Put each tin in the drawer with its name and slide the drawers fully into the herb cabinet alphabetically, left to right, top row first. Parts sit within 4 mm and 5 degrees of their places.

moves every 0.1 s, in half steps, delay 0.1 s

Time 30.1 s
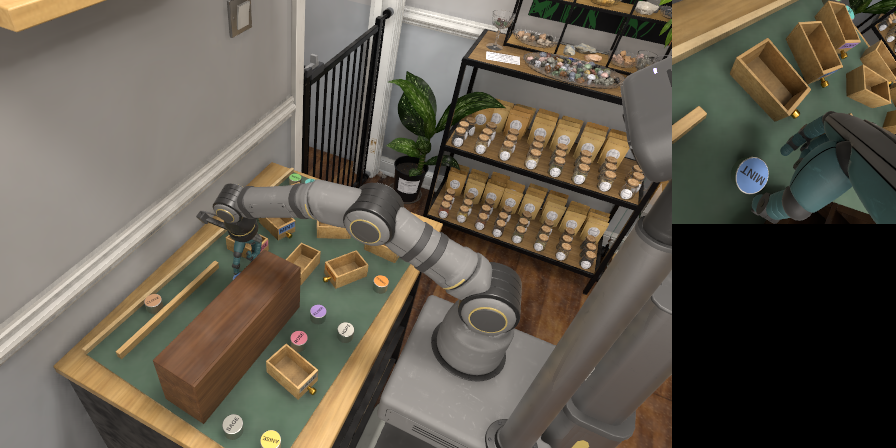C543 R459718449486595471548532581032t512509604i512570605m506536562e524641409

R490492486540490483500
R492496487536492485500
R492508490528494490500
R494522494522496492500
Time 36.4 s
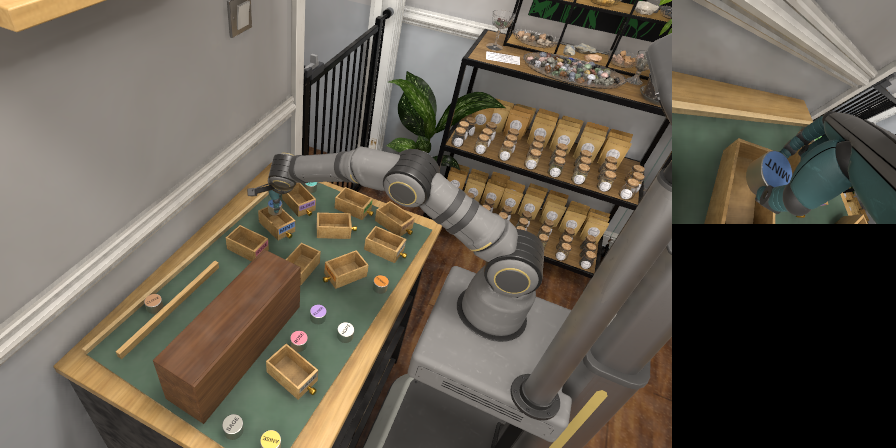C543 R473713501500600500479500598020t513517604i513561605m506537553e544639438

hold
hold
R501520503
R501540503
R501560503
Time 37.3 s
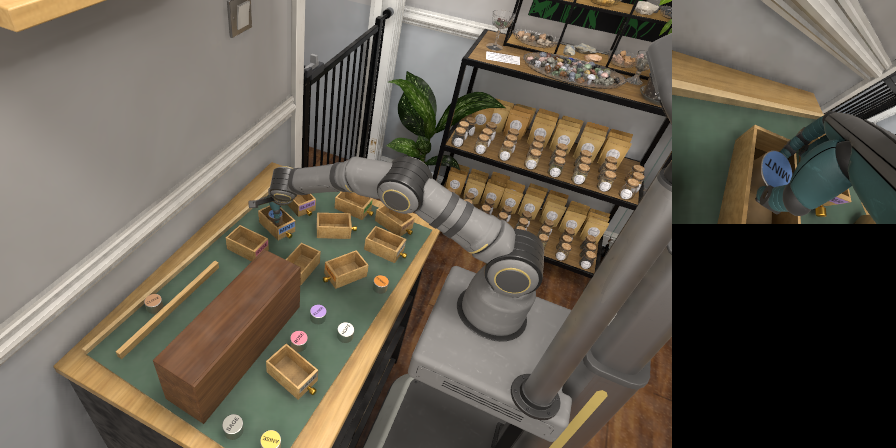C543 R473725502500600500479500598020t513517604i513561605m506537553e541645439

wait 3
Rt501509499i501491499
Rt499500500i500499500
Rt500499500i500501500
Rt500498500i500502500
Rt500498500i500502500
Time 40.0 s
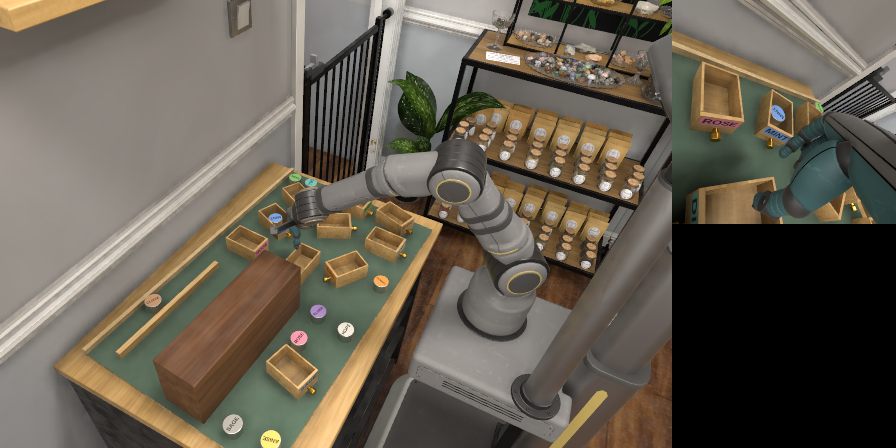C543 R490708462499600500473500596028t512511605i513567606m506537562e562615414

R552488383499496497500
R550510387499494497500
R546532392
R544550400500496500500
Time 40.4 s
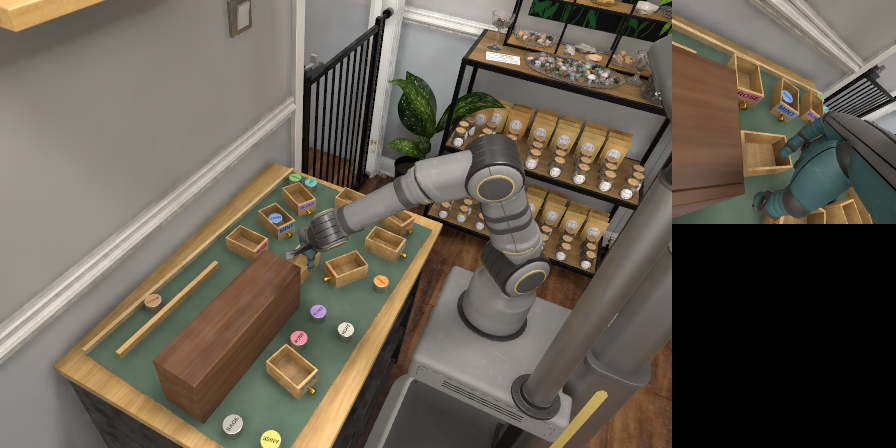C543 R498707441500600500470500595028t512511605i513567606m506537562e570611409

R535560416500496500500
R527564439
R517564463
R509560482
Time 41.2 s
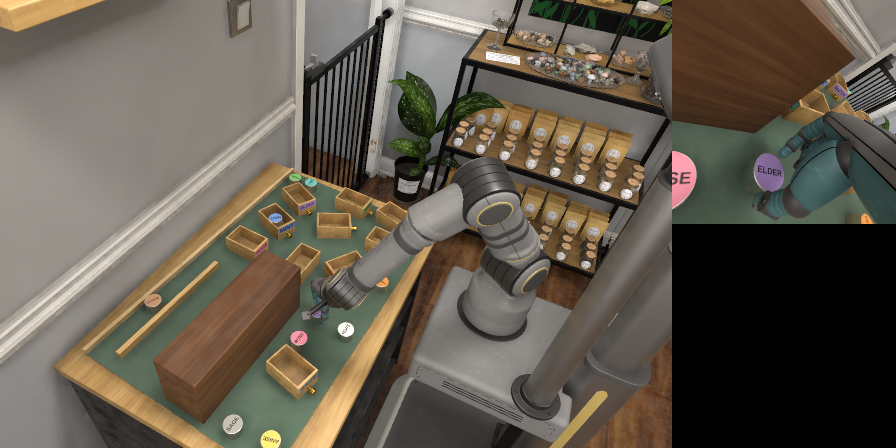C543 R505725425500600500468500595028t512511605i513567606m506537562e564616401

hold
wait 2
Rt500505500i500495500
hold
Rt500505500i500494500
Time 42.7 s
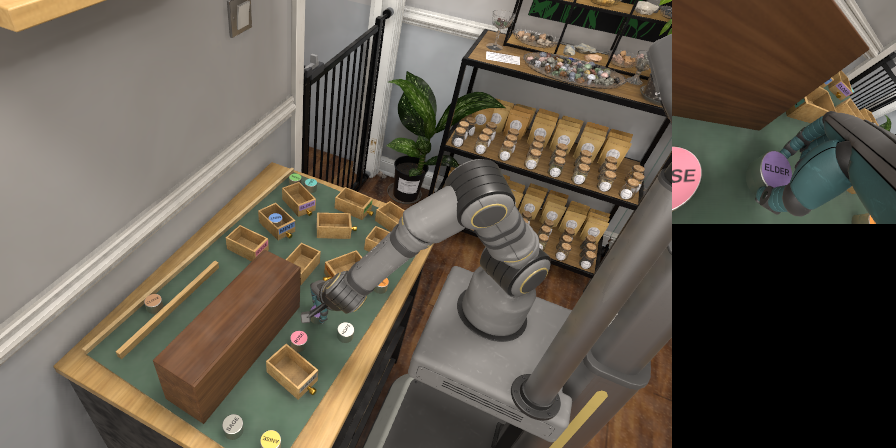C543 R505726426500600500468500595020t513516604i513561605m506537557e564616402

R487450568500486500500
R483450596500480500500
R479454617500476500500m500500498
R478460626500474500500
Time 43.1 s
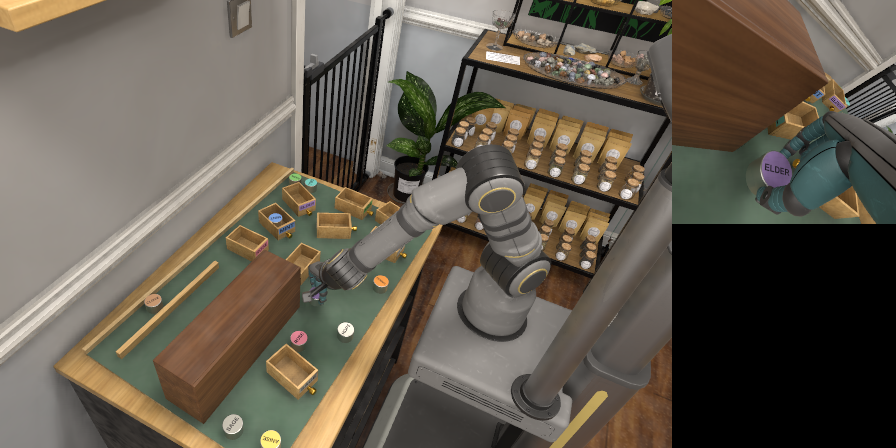C543 R503719435500600500461500592020t513516604i513561605m506537555e567613407

R476470630500472500500
R476480632500472500500
R476490637500470500500
R476494637500470500500
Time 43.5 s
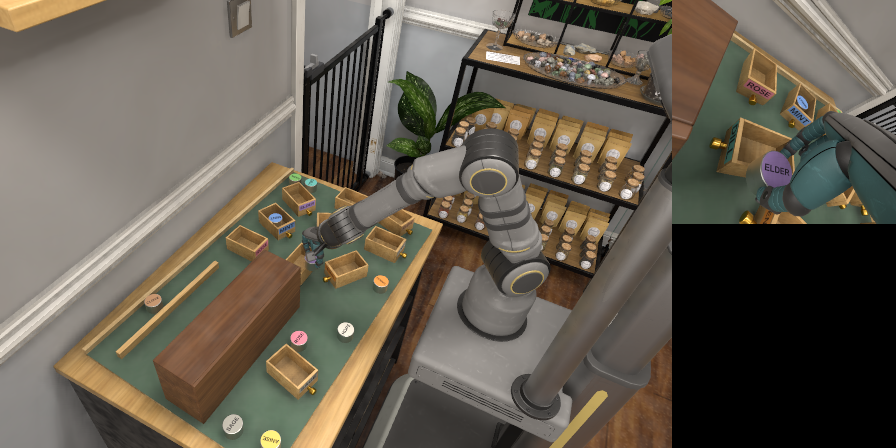C543 R499713457500600499447501585020t513516604i513561605m506537554e568612416

R476498637500470500500
R476500637502472501500
R476500637502472501500
R476500637502470501500
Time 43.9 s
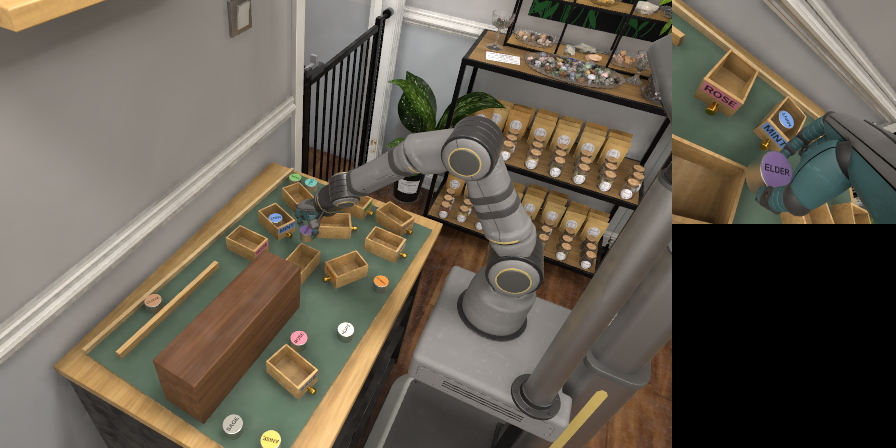C543 R495713480501600499433501574020t513516604i513561605m506537554e565615432

R476498637499470502500
R477498638499470502500
R477498635499472502500
R478502629501472503500
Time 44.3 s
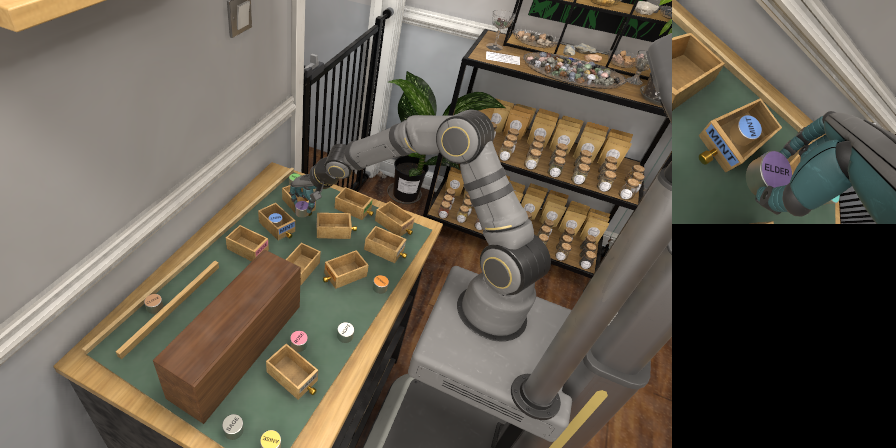C543 R490713507501600500419501559020t513516604i513561605m506537554e571629460

R483506611501476503500
R489510583502482501500
R492508552500490500500
hold
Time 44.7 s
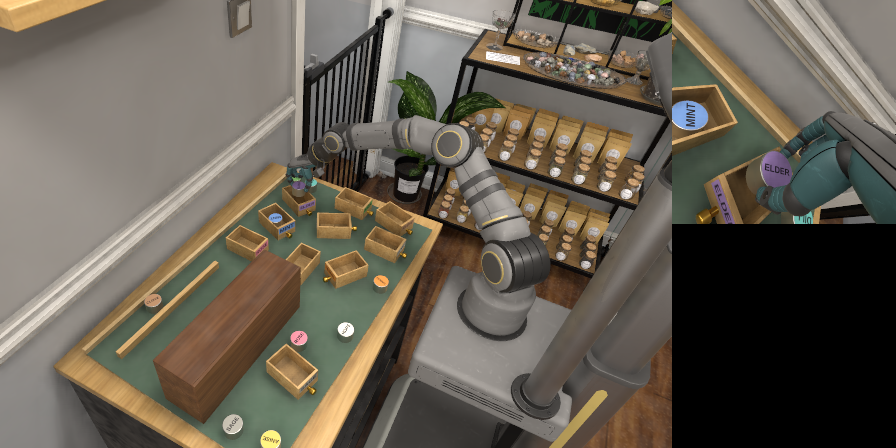C543 R487714525500600500412500548020t513516604i513561605m506537554e572645471

hold
R500500500
hold
hold
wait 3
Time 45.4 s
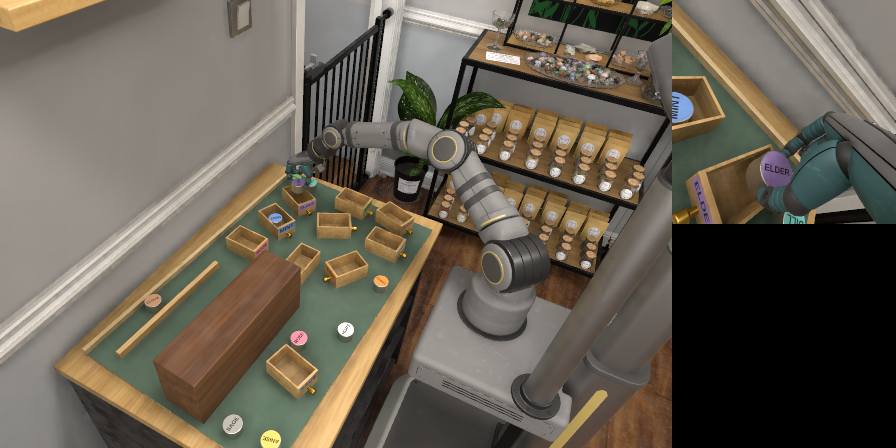C543 R487714527500600500412500547020t513516604i513561605m506537554e571646472

R499500497
hold
hold
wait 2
R499518502500498500500
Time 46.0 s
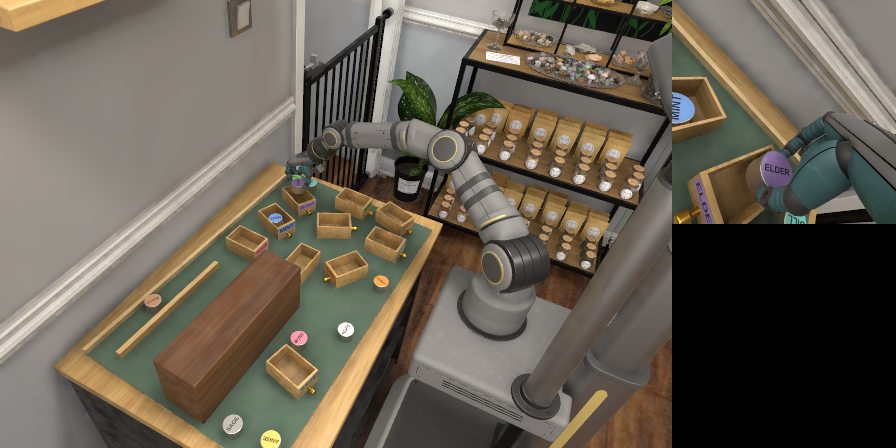C543 R487714526500600500412500547020t513516604i513561605m506537554e571646472

R499538502502498501500
R499554502
R500556500
R500548500
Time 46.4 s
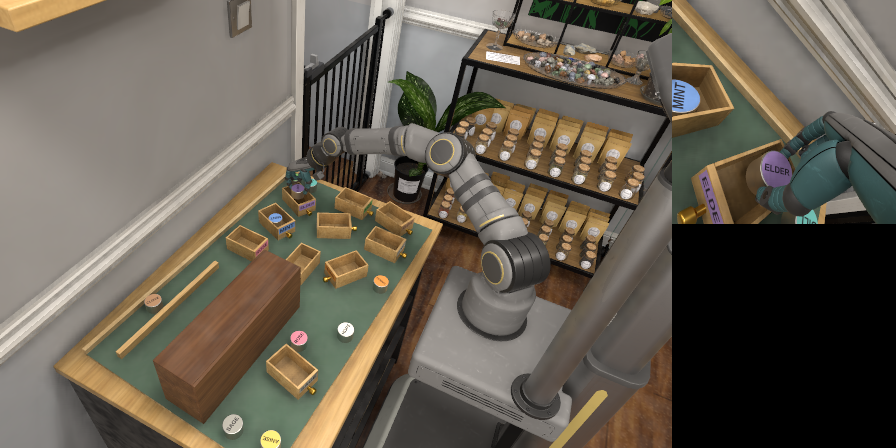C543 R487722527500600500411500546020t513516604i513561605m506537554e570649473

R500534500
R500518500
hold
hold
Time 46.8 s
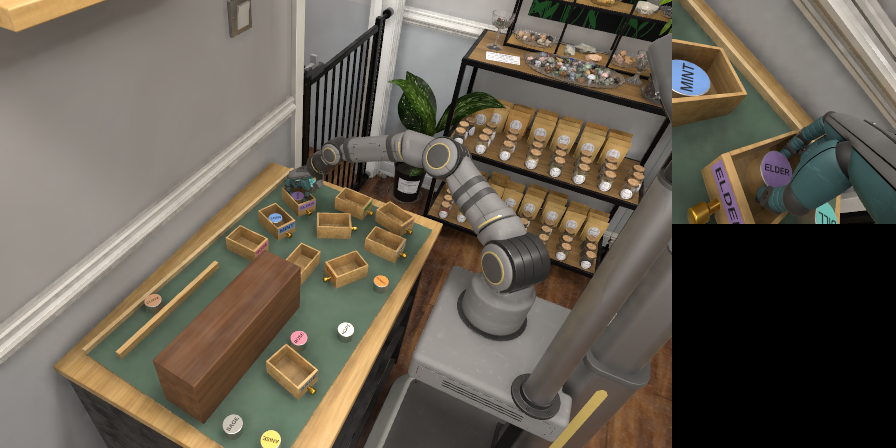C543 R487727527500600500411500546020t512516604i513561605m506537554e570652473

hold
Rt500508499i501492499
Rt501500500i500499500
Rt500499500i500501500
Rt500498500i500501500
Rt500498500i500502500
Rt500497500i500502500
Rt500497500i500504500
Rt500498500m500500502
Rm500500505
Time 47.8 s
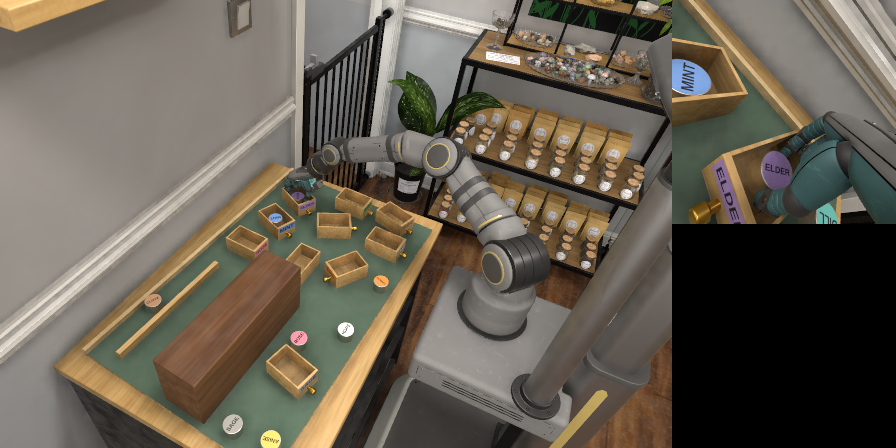C543 R487727527500600500411500546026t512512604i513565605m506537554e570652473

hold
R500494500m500500505
R500482500m499500504
R502468504500502500500m499500504
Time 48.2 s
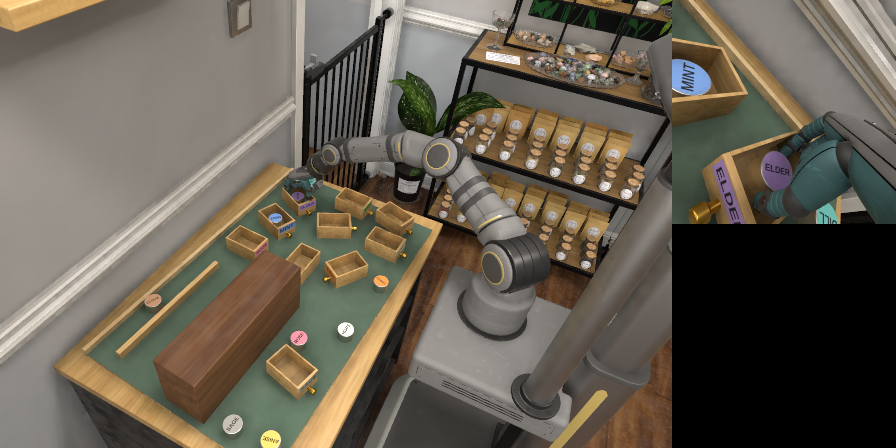C543 R487727527500600500411500546028t512511604i513567605m506537559e570652473

R505454510500508500500
R511452524500518500500m500500501
R518460535500530500500
R523472546500538500500
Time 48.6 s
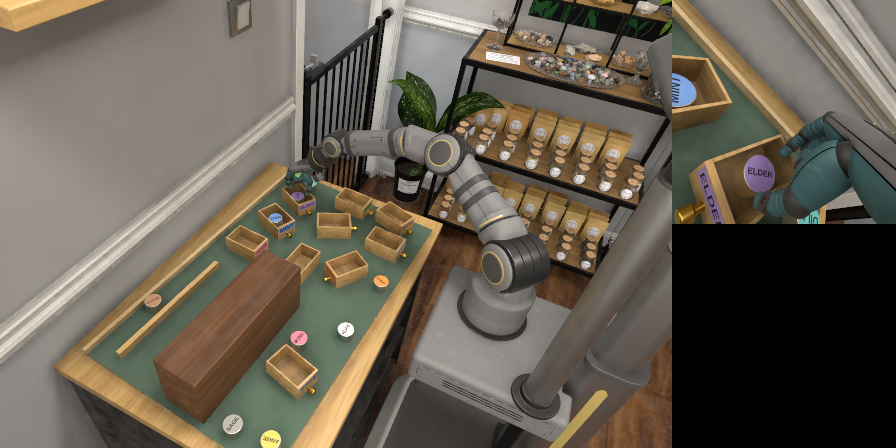C543 R488719529500600500414500552028t512511604i513567605m505537562e570647471

R527484553500544500500e490498493
R528492556500544500500e486506496
R528498556500544500500
R523506549500538500500
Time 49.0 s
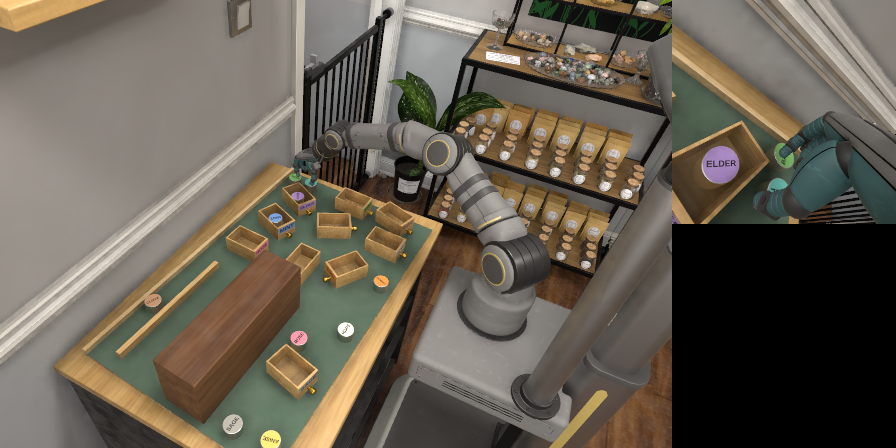C543 R492717538500600500430500572028t512511604i513567605m505537562e568647470

R518518535500530500500
R512534522500520500500
R505546510
R502548504
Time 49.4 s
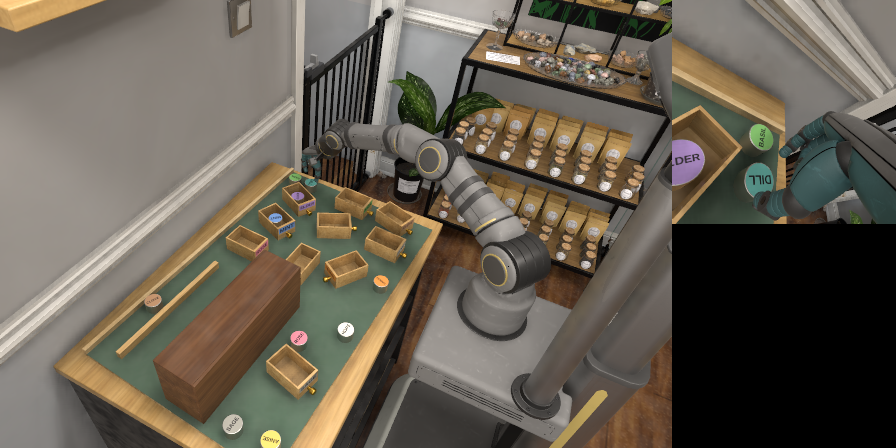C543 R495719544500600499443500582028t512511604i513567605m505537562e565650470

R500542500
R500530500
R500516500
hold
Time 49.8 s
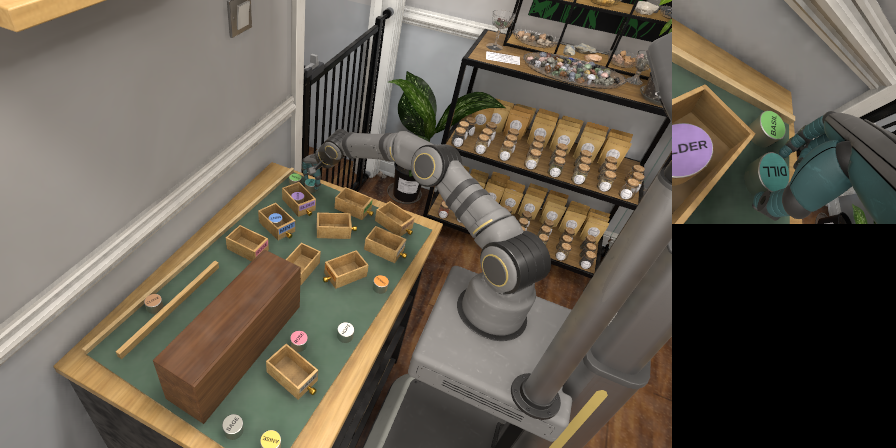C543 R496727544500600500444500583028t512511604i513567605m505537562e564654471

hold
hold
Rt500505500i500495500
hold
Rt500505500i500495500
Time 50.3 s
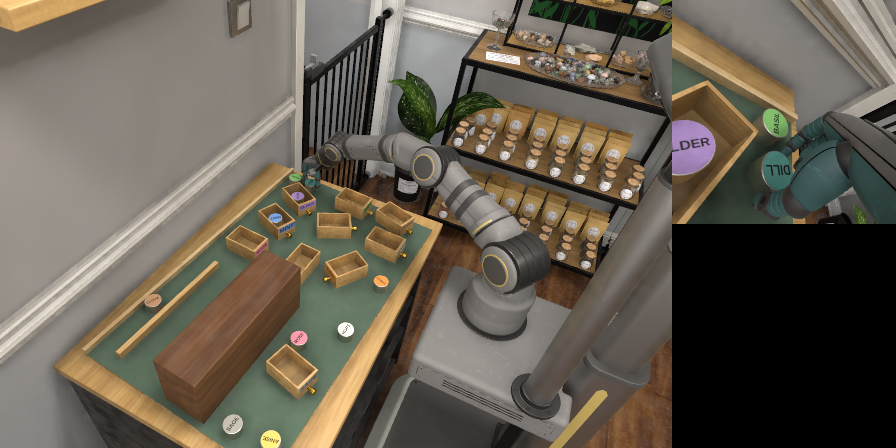C543 R496728544500600500444500583025t512513604i513565605m505537562e564655471

Rt500504500i500494500
Rt500502500i500496500
Rt501509499i501490498m500500498
Rt501515497i502485496m500500497
Rt501517497i502484496
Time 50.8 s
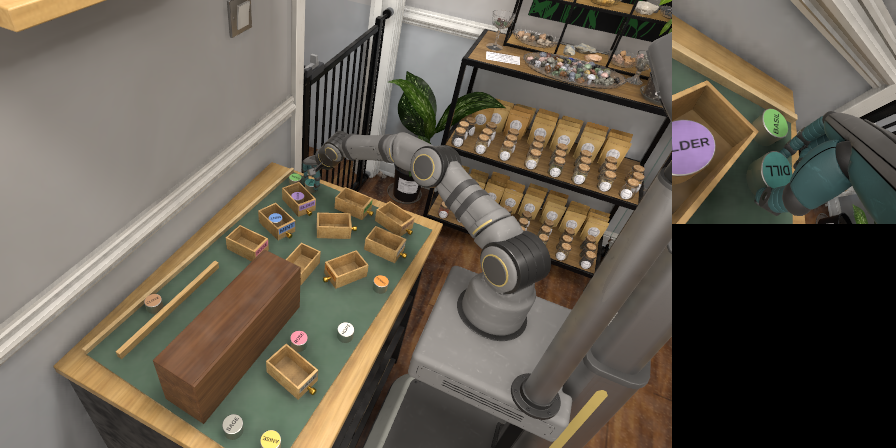C543 R496728544500600500444500583021t512515605i513562606m505537562e564655471

R500494500t502518496i502484496m500500497
R499482497500498500500
R500462488500494500500m500500497
R500440474500486500500
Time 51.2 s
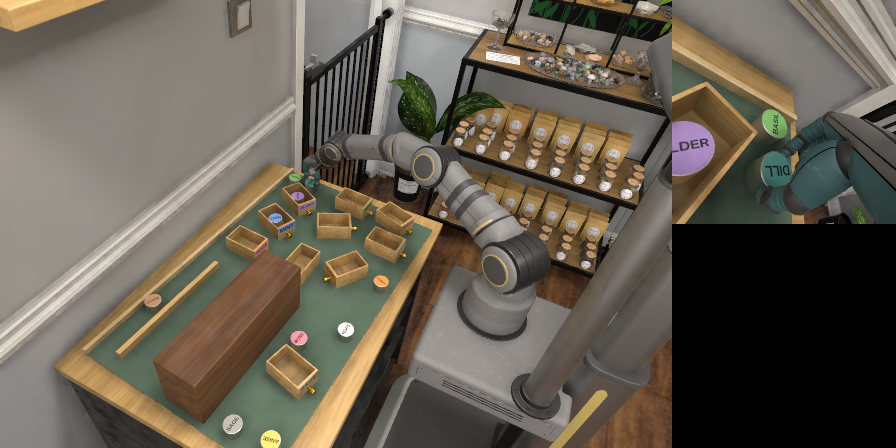C543 R496727544500600500444500583020t513516605i513561605m505537558e564654471

R498430456500476500500
R498434437500466500500t501517496m500500498
R498452422500458500500
R499472416500454500500
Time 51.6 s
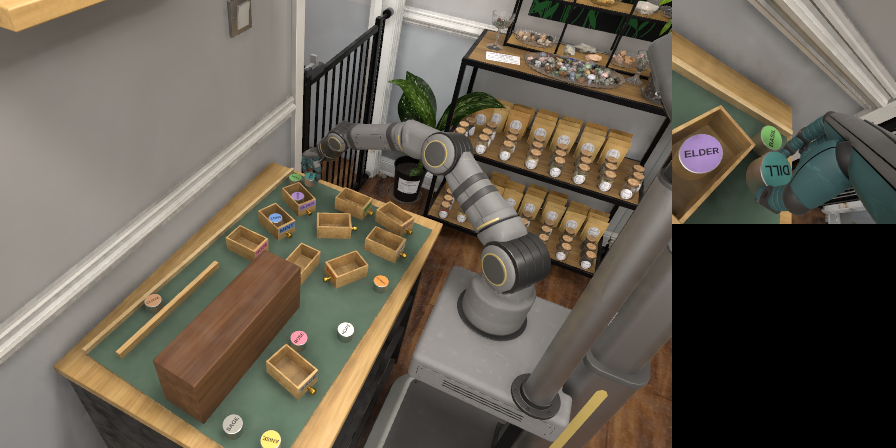C543 R495715536500600500432500573020t513516605i513561605m505537555e571640469

R498488415500452500500m500500498
R498496415498452499500
R499498413498452499500
R499498413498452499500
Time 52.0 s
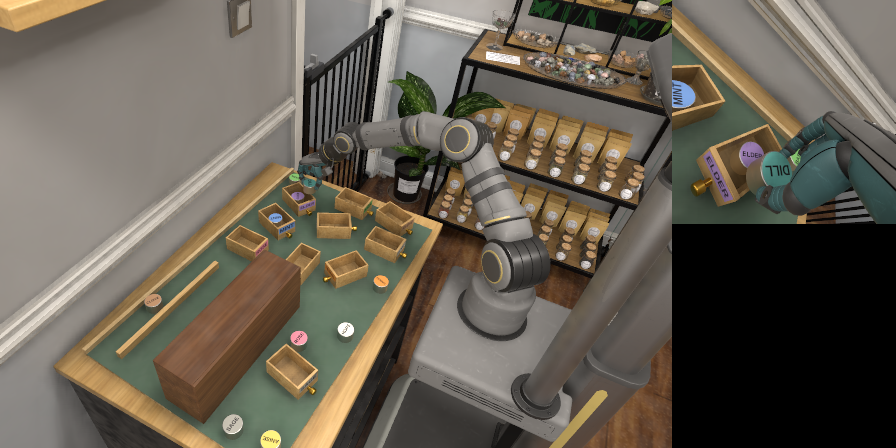C543 R495713521500600500414500551020t513516604i513561605m505537553e578635469

R499500413500452500500
R498500415499452502500
R498500415497452501500e538510515
R498500415497454501500e532514516
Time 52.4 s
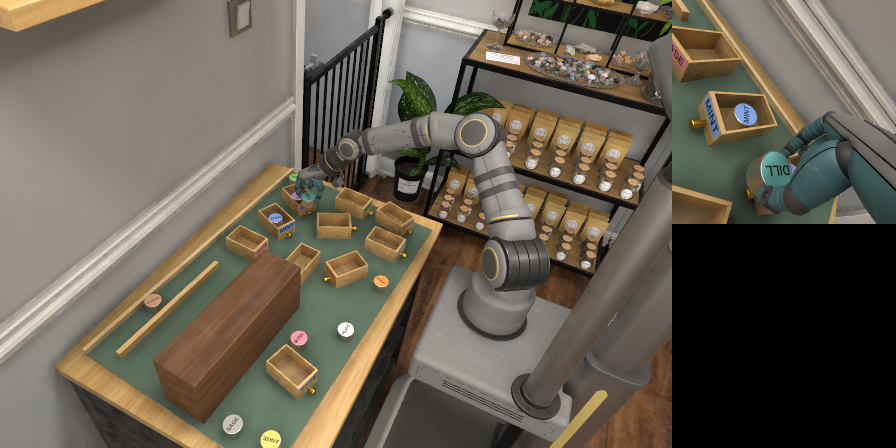C543 R494713506500600501403500525020t513516604i513561605m505537553e585634470

R499500413498454499500e526514515
R498498415500454500500
R499498413500452500500
R498498415500452500500
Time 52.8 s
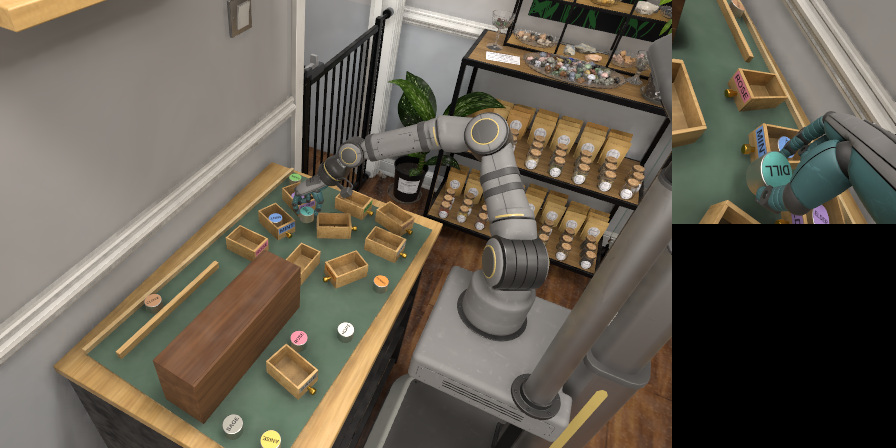C543 R494713493500600500400500501020t513516604i513561605m505537553e588636472

R499500413498452499500
R498502415498452499500
R497504417498454499500
R497506420500456500500
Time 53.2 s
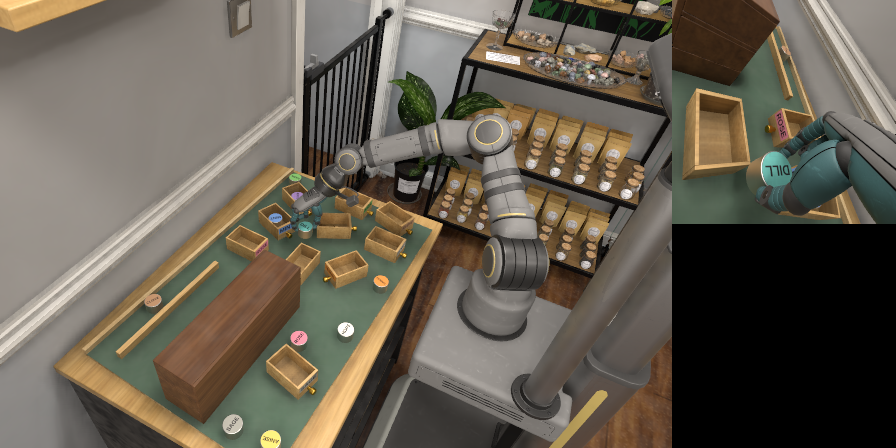C543 R494713476500600500405500468020t513516604i513561605m505537553e589639474

R498506430500462500500
R500506448500472500500
R500504467497482501500
hold
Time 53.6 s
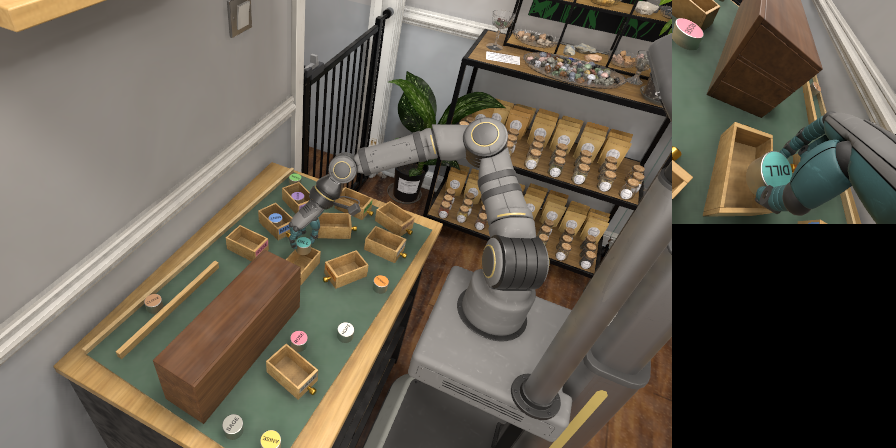C543 R493714465500600501414500449020t513516604i513561605m505537553e588641475

hold
hold
R498518499500500500500
R497538498
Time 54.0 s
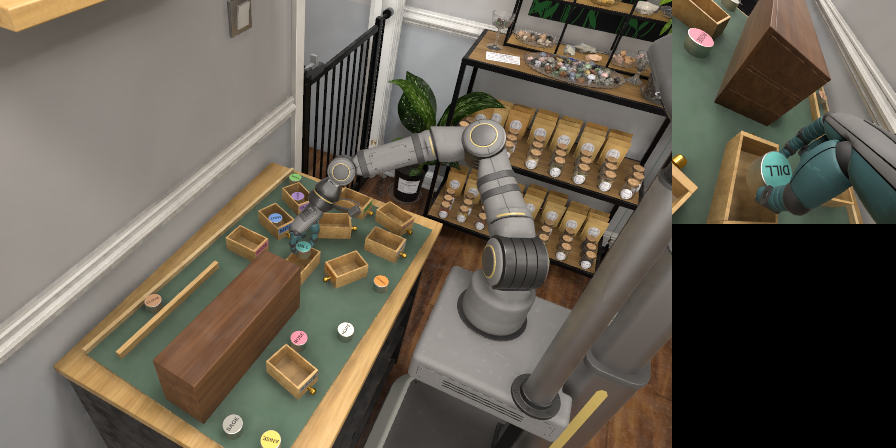C543 R493714464500600500415500447020t513516604i513561605m505537553e588642475

R497556498501500498500
R497558501
R499548502
R500534500
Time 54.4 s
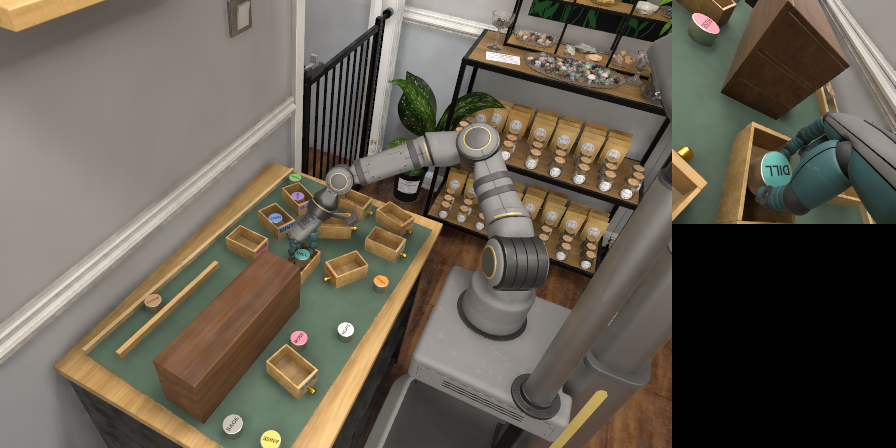C543 R493722463500600500415500447020t513516604i513561605m505537553e585645476

R500516500
hold
hold
hold
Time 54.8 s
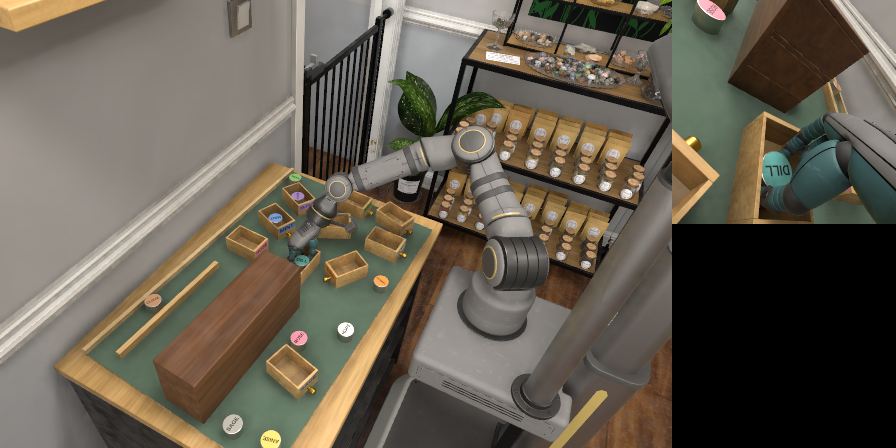C543 R493727463500600500415500447022t513515605i513562606m505537553e584647477

R500500500t501509499i501492499
Rt500499500i500499500
Ri500501500
Rt500498500i500501500
Rt500498500i500502500
Rt500498500i500503500
Rt500497500i500504500
Rm500500503
Rm500500505
Rm500499506
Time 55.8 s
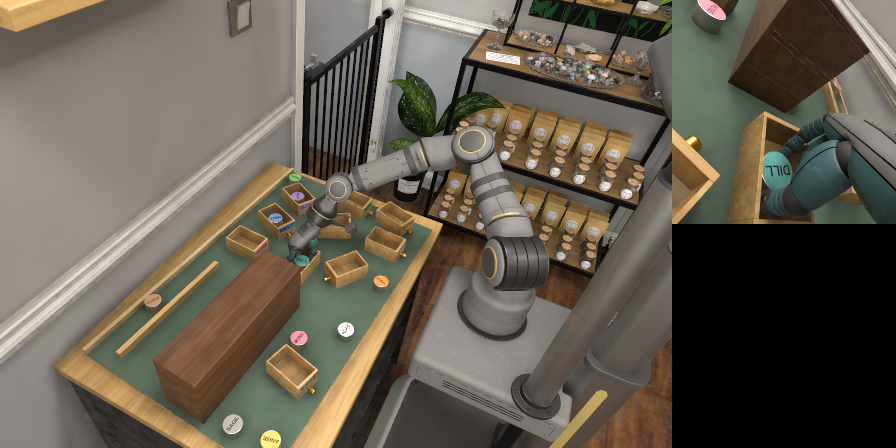C543 R493727463500600500415500447028t513511605i513567606m505537554e584647477

R500494500m500500505
R500484500m500500504
R503466495500498500500m500500503
R511448483500494500500m500500502
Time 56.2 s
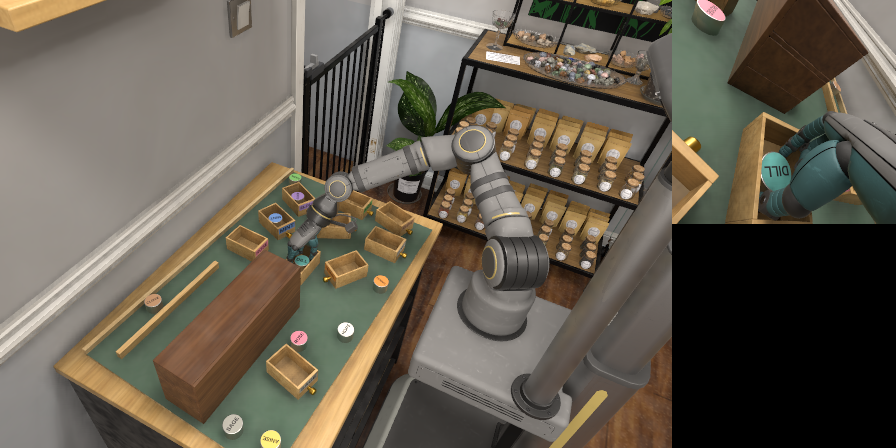C543 R493726463500600500415500447028t513511605i513567606m505536560e584647477

R521432464500488500500t500501500e529470492
R533426442500480500500e535464490
R543430423500474500500
R551436409500470500500
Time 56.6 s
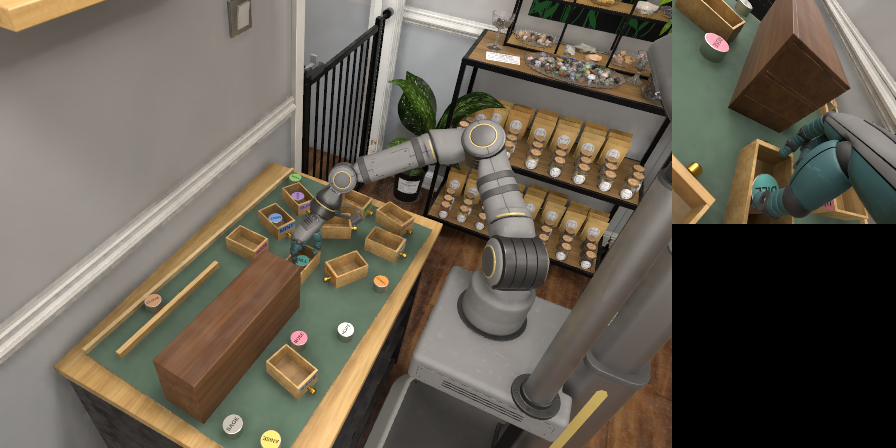C543 R497714456500600501420500440028t513511605i513567606m505536562e590639474

R556454403500468500500
R559478398498468499500
R559506395498466499500
R560528393498466499500
